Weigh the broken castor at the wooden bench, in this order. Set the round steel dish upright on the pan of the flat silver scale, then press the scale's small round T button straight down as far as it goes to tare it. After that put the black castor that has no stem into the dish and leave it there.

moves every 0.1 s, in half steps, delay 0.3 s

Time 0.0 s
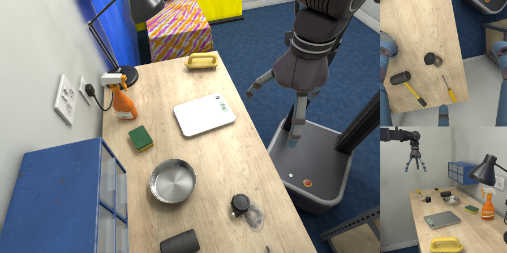C554 R538595323500600500583500445142t500418647i571541647m429541647e559534338

hold
R486500498500504500500
R466500495500510500500
R436500493500520500500
R412500489500526500500
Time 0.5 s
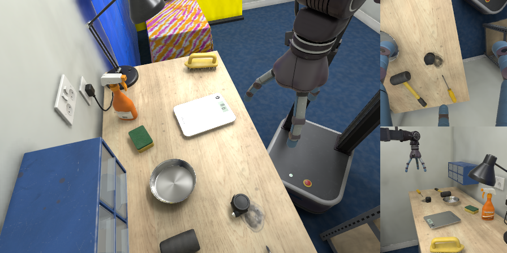C554 R538595323500600500583500445142t500418647i571541647m429541647e559534338

R394500486500532500500
R386500484500534500500
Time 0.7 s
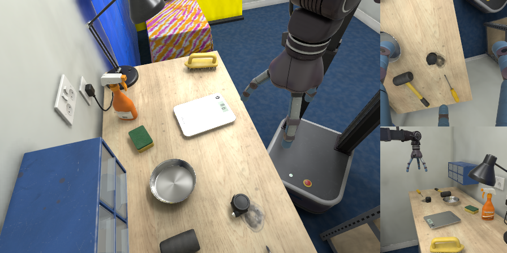C554 R535595323500600500581500442142t500418647i571541647m429541647e557534337

R382500486500536500500
R380500484500538500500
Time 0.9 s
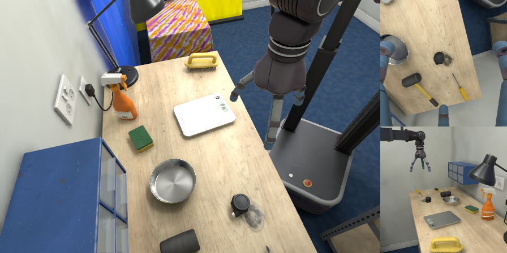C554 R527595322500600500576500435142t500418647i571541647m429541647e550534336

R378500486500538500500
R378500484500538502500
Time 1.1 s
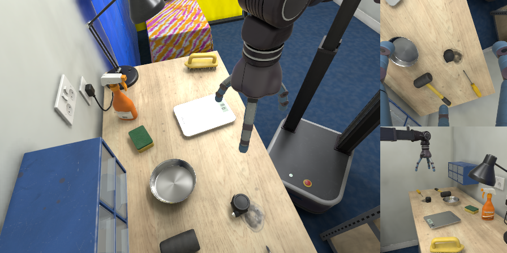C554 R516595321500600500568500427142t500418647i571541647m429541647e540534334

R380500486500536502500
R380500486500536502500
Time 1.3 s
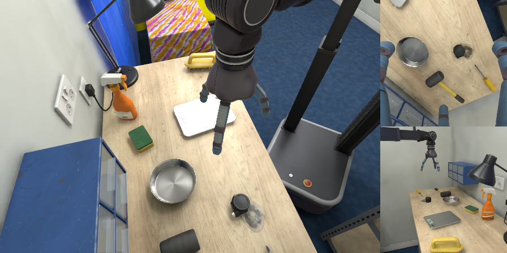C554 R505595320501600500559500419142t500418647i571541647m429541647e529534333

R386500486500534500500
R396500486500532500500
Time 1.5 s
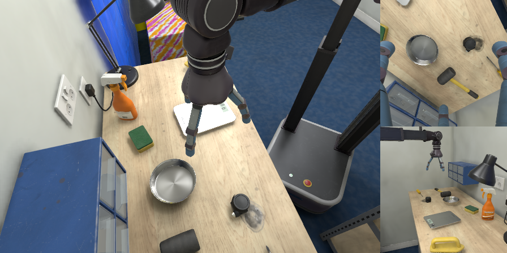C554 R494595318500600500549500413142t500418647i571541647m429541647e519534331

R416500489500526500500
R438500491500520500500
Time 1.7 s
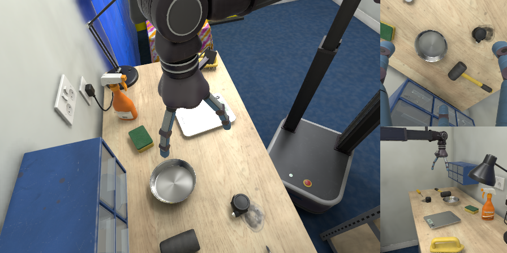C554 R484595317500600500539500408142t500418647i571541647m429541647e508534329

R460500495500512500500
hold
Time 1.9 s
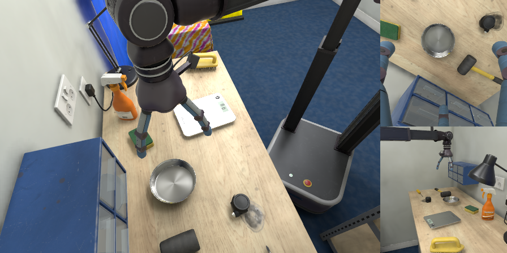C554 R474595316500600500530500404142t500418647i571541647m429541647e498534328

R494500500500502502500
hold
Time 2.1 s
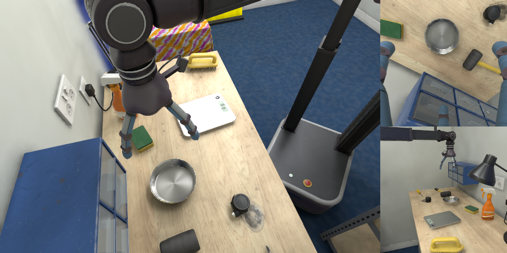C554 R469595315501600500524500403142t500418647i571541647m429541647e492534327

hold
hold
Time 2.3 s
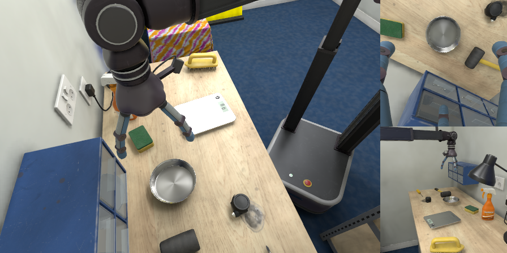C554 R467595315501600500523500403142t500418647i571541647m429541647e490534326

R500502500
R500510500e500510500
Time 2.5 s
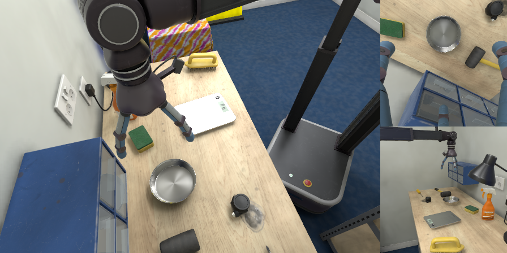C554 R467595315500600500522500403142t500418647i571541647m429541647e490534326

R500522500e500522500
R500534500e498534500
R500546500e500544500
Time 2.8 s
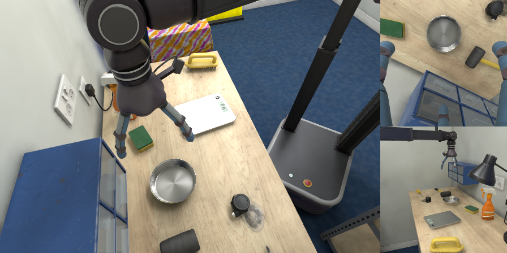C554 R467595315500600500522500403142t500418647i571541647m429541647e490534326

R500554500e500550500
R500564500e500554500
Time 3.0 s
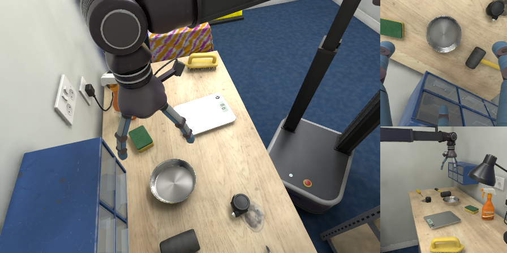C554 R467598315500600500522500403142t500418647i571541647m429541647e490535326

R500568500e500554500
R500568500e500554500
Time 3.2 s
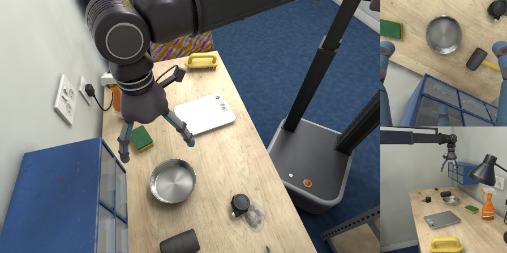C554 R467602315500600500522500403142t500418647i571541647m429541647e490539326

R500566500e500554500
R500566500e500554500
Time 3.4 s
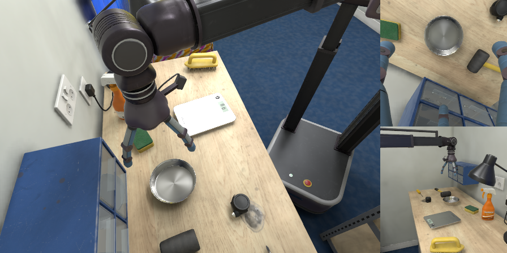C554 R467607315500600500522500403142t500418647i571541647m429541647e490544326

R500568500e500554500
R500568500e500554500
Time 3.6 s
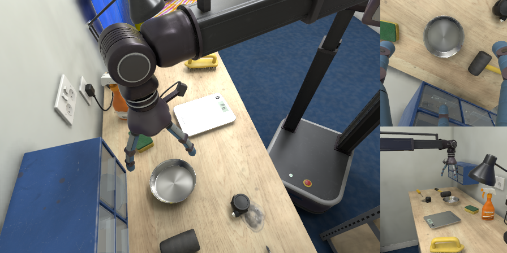C554 R467612315500600500522500403142t500418647i571541647m429541647e490549326

R500568500e500554500
R500566500e500554500
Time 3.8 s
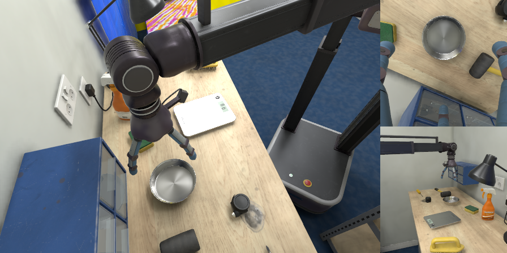C554 R467617315500600500522500403142t500418647i571541647m429541647e490554326

R500566500e500554500
R500568500e500554500
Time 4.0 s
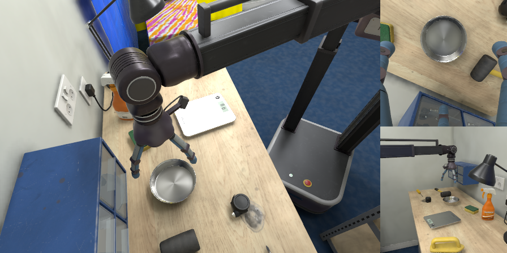C554 R467622315500600500522500403142t500418647i571541647m429541647e490559326

R500566500e500554500
R500566500e500554500
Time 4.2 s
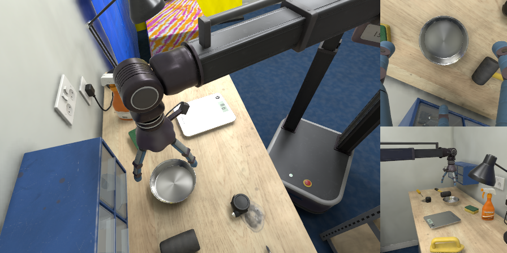C554 R467627315500600500522500403142t500418647i571541647m429541647e490564326

R500568500e500554500
R500566500e500554500
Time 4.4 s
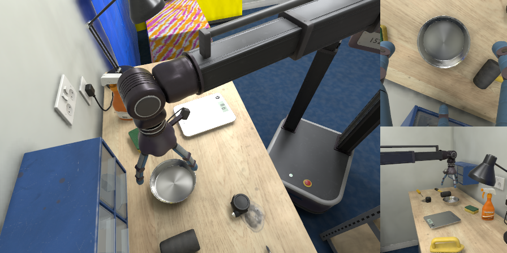C554 R467632315500600500522500403142t500418647i571541647m429541647e490569326

R500566500e500554500
R500566500e500554500
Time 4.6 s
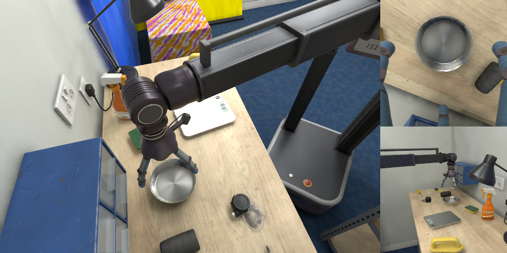C554 R467637315500600500522500403142t500418647i571541647m429541647e490574326

R500560500e500554500
R500552500e500552500
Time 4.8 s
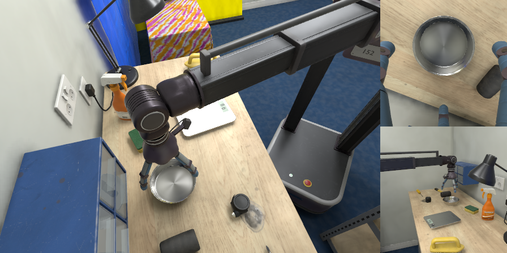C554 R467642315500600500522500403142t500418647i571541647m429541647e490579326

R500538500e500538500
R500522500e500522500
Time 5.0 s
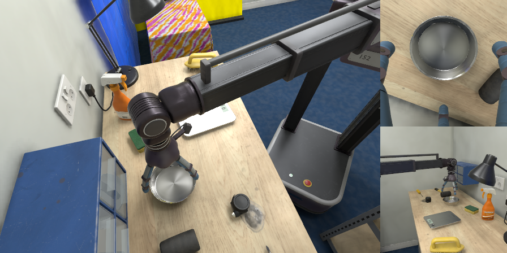C554 R467647315500600500522500403142t500418647i571541647m429541647e490584326

hold
hold
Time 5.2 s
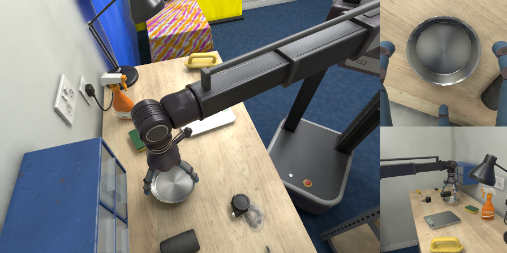C554 R467652315500600500522500403142t500418647i571541647m429541647e490589326

hold
hold
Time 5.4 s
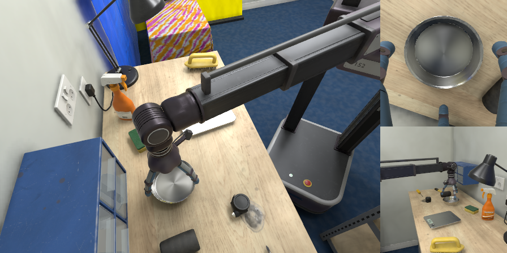C554 R467653315500600500522500403142t500418647i571541647m429541647e490592326

Rt500495498i504503498m496503498
Rt500486492i513507493m487507493
Rt500477485i520512486m480512486
Rt500478483i520512484m480512484
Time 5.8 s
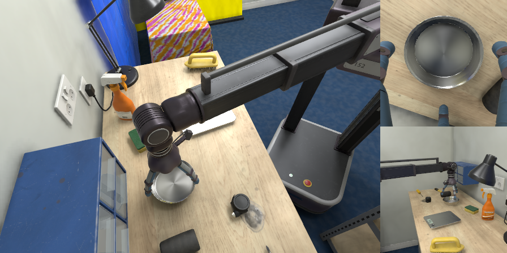C554 R467653315500600500522500403142t500418647i571541647m429541647e490592326

Ri514508487m486508487
hold
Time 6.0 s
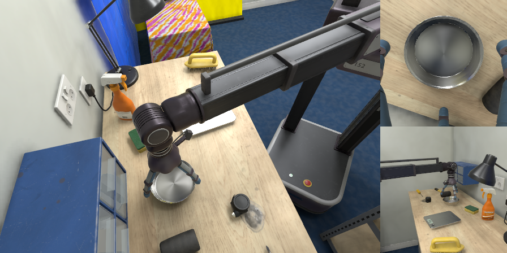C554 R467653315500600500522500403142t500409642i578545643m422545643e490592326

hold
hold
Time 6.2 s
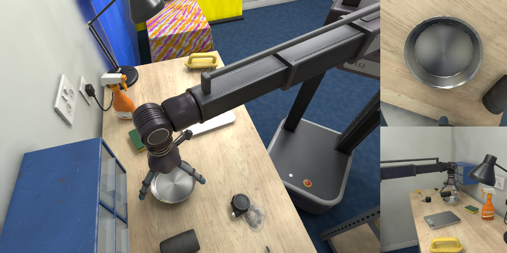C554 R467653315500600500522500403142t500394631i590553634m410553634e490592326

hold
R500510500e500510500
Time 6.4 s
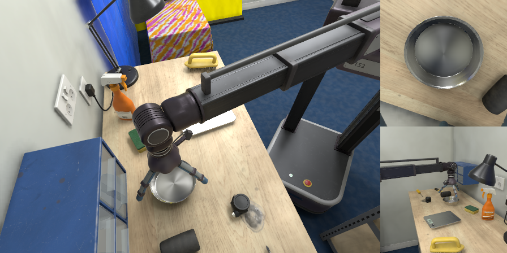C554 R467653315500600500522500403142t500391628i593554631m407554631e490592326

R500526500e500526500
R500546500e500542500
R500558500e500552500
R500562500e500554500
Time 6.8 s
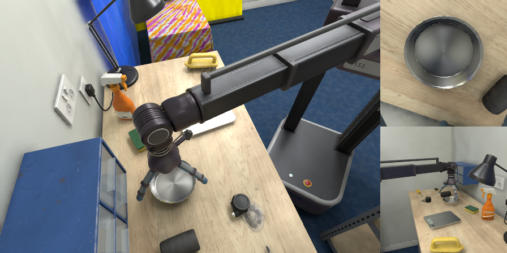C554 R467654315500600500522500403142t500391628i593554631m407554631e490592326

R500558500e498554500
R500548500e498548500
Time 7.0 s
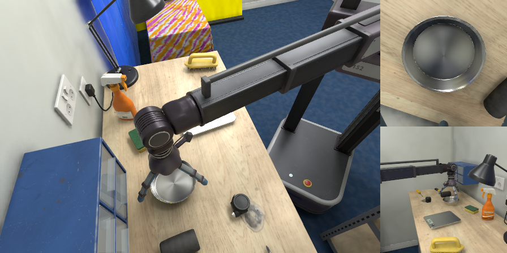C554 R467657315500600500522500403142t500391628i593554631m407554631e490595326

hold
hold
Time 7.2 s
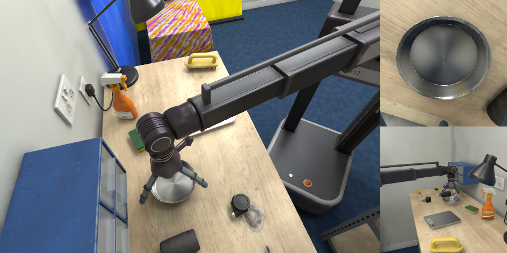C554 R467662315500600500522500403142t500391628i593554631m407554631e490601326

hold
hold
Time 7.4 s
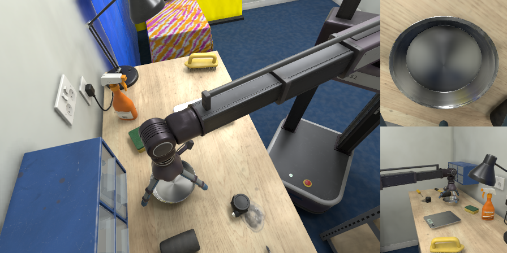C554 R467667315500600500522500403142t500391628i593554631m407554631e490605326

hold
Rt500503502i497498502m503498502
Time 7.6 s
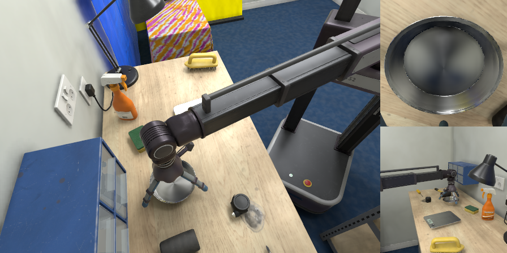C554 R467668315500600500522500403142t500391628i593554631m407554631e490607326

Rt500508507i492495506m508495506
Rt500511509i489494508m511494508
Rt500512509i489494508m511494508
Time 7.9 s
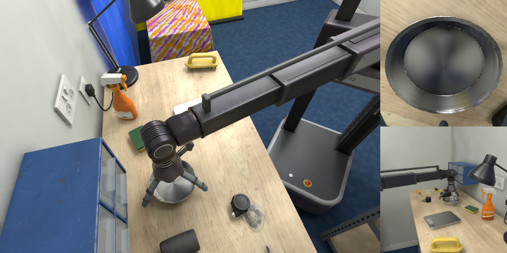C554 R467668315500600500522500403142t500391628i593554631m407554631e490607326

Rt500513510i491495507m509495507
Rt500512508i490494508m510494508
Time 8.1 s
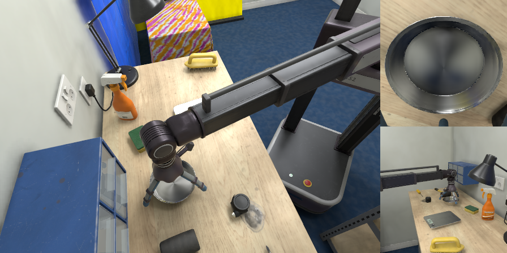C554 R467668315500600500522500403142t500396632i588551634m412551634e490607326

Rt500511507i490494507m510494507
Rt500511505i489494505m511494505
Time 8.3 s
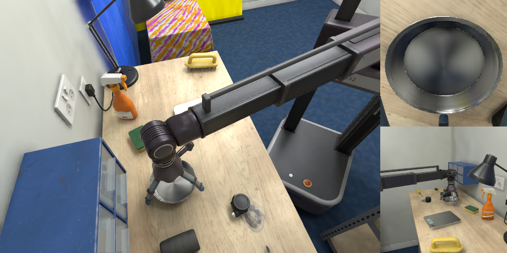C554 R467668315500600500522500403142t500403637i582547639m418547639e490607326

Rt500508503i491495502m512493502
Rt500503500i499500500m506496501
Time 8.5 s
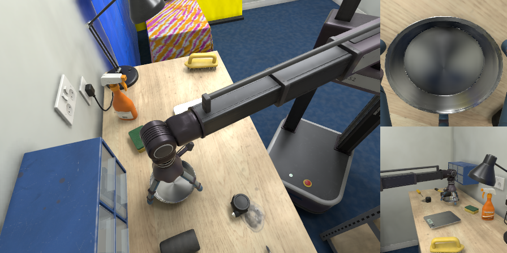C554 R467668315500600500522500403142t500411643i577545643m423545643e490607326

Rt500500499i493495504m505497503
Rt500507502i484490506m512493505
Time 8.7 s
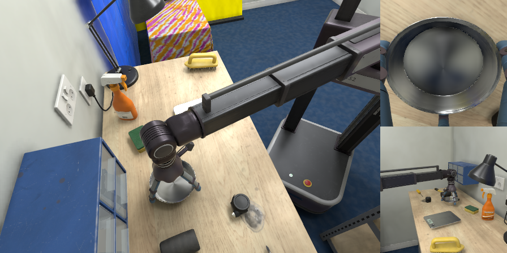C554 R468668315500600500522500403142t500417646i572542645m430541646e490607326

Rt500513504i475484507m520488506
Rt500514504i478487506
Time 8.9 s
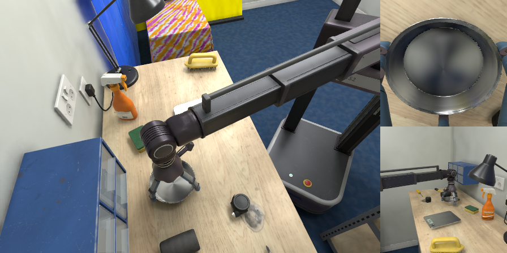C554 R467668315500600500522500403142t500418645i572542645m433539646e490607326

Rm520490505
Rt500514504i481489505
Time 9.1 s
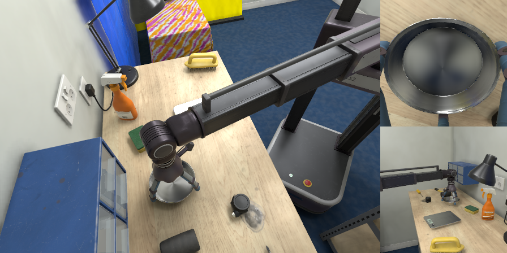C554 R468668315500600500522500403142t500417645i569539647m432538647e490607326

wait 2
R500496498
R500482498e500482498
R500466500e500466498
R500452502e498454500
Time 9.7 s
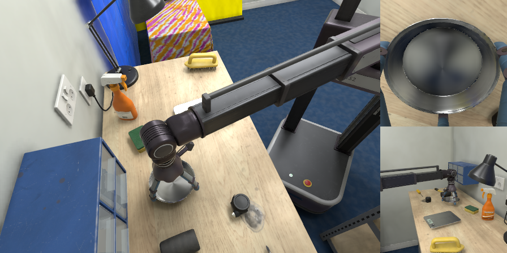C554 R467668315500600500522500403142t500418645i569539647m433538647e490607327

R500452502e500454500
R500464500e500466500
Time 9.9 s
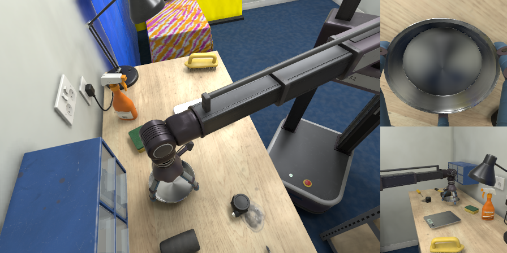C554 R467667315500600500522500403142t500418645i569539647m433538647e490606326

Rt500514504i482488505m519489505e500484500
hold
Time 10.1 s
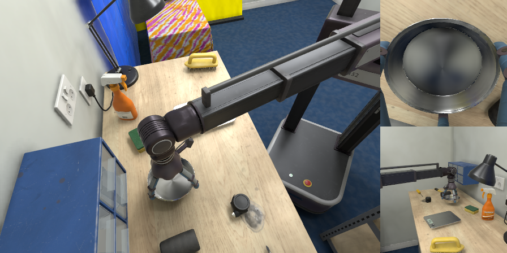C554 R467662315500600500522500403142t500418645i569539647m433538647e490602326

hold
R506500518500508500500
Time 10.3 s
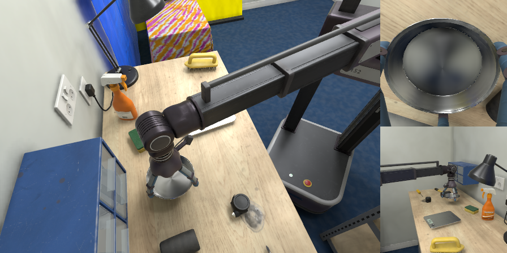C554 R467659315500600500522500403142t500418645i569539647m433538647e490598326

R513500540500516500500
R523500566500526500500
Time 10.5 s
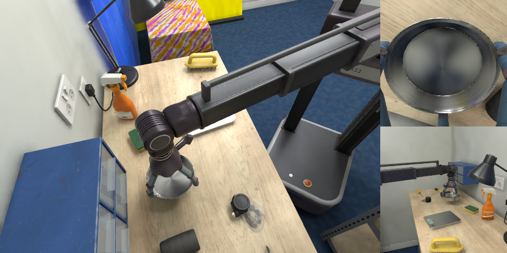C554 R467659315500600500522500403142t500418645i569539647m433538647e490597326

R527500582500532500500
R531500594500538500500
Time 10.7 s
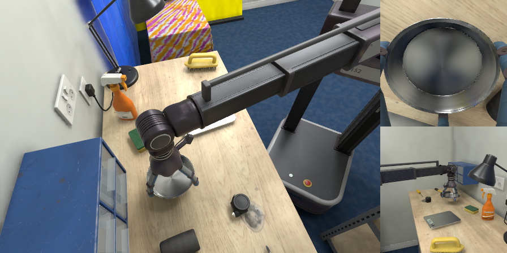C554 R468659317500600500520500402142t500418645i569539647m433538647e490597327

R532500602500540500500t500515504m518488505
R534498607500542500500
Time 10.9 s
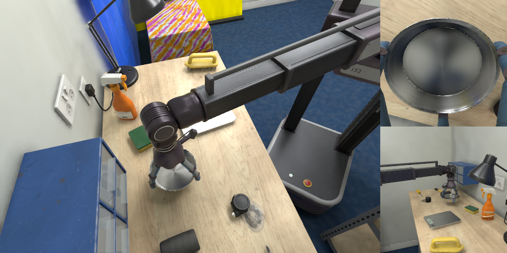C554 R470659323500600500512500401142t500418645i569539647m433538647e492597332

R534498607502542500500
R534500607502542498500
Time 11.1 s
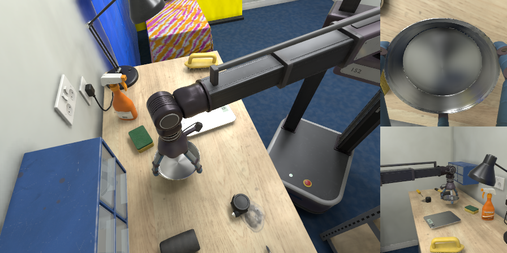C554 R473659332500600500500500400142t500418645i569539647m433538647e495597339

R534500605500540498500
R532500606500542500500
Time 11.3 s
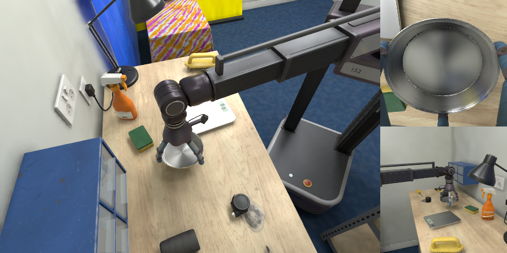C554 R476659341500600500486500401142t500418645i569539647m433537647e499597348

R532500604500542500500i483488505
R534500605502542500500
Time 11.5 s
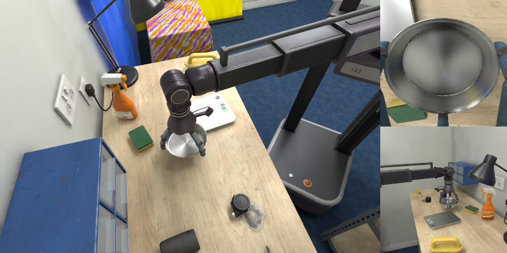C554 R479659351500600500473500404142t500418645i569539647m433537647e502597356

R534500605502540500500
R531498596502538500500
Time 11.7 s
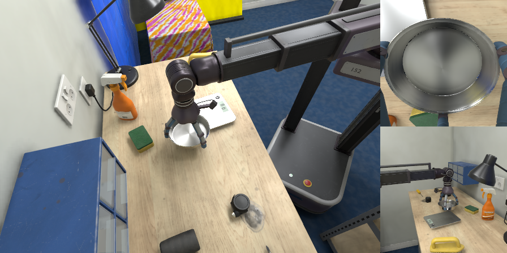C554 R482659360500600500461500408142t500418645i569539647m433537647e505597365

R527498584500534500500
R521500566500526500500
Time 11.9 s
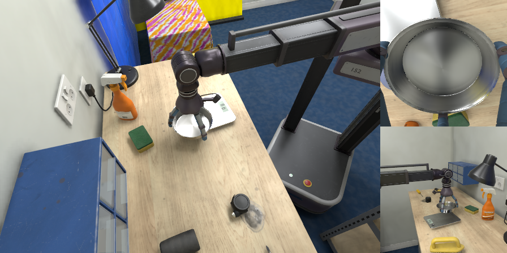C554 R485659370500600500449500414142t500418645i569538647m433537647e509597373

R515500548500518500500
R510500526502510500500
